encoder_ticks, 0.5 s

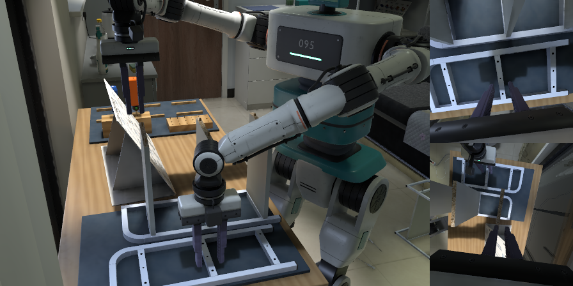R joints 110 28 -97 68 -75 99 -23, 557 -197 327, 0 0 -100, 88 -47 0, 18. L joints 92 6 -127 56 -66 61 106, 564 83 41, 0 0 -100, -89 46 0, 40. Torso joints 377. Base. Camera 1042 621 675, -61 -67 -43, -74 68 0
3297,2369,943,2817,1198,3171,1792,18,3091,2111,600,2688,1302,2743,3256,40,377,0,0,2048

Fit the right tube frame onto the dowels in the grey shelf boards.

3297,2368,943,2815,1199,3171,1791,18,3051,2111,630,2665,1259,2745,3257,40,376,0,0,2048
